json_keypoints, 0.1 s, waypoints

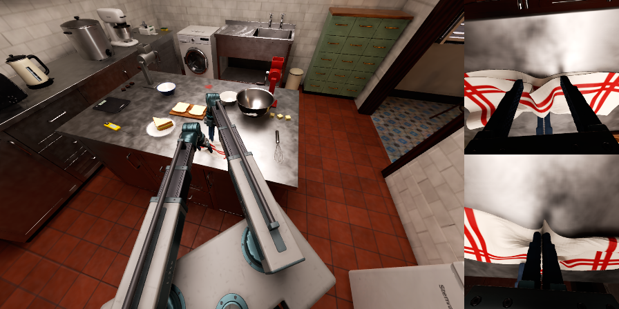R 671 -256 17, -22 24 -95, -74 -67 0, 2. L 607 -190 18, 24 -23 -94, 69 72 0, 60. Camera 27 -38 698, 54 -31 -78, -49 -87 0
{"right": {"points": [696.5, -285.4, 130.4, 678.8, -248.8, 16.9, 662.3, -263.9, 16.9]}, "left": {"points": [578.3, -162.0, 130.9, 634.6, -160.8, 17.6, 579.0, -218.6, 17.7]}}

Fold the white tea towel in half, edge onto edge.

{"right": {"points": [696.6, -285.4, 130.7, 679.8, -248.3, 17.2, 661.8, -264.7, 17.1]}, "left": {"points": [581.9, -165.3, 129.5, 634.6, -160.3, 14.6, 579.9, -219.1, 15.0]}}
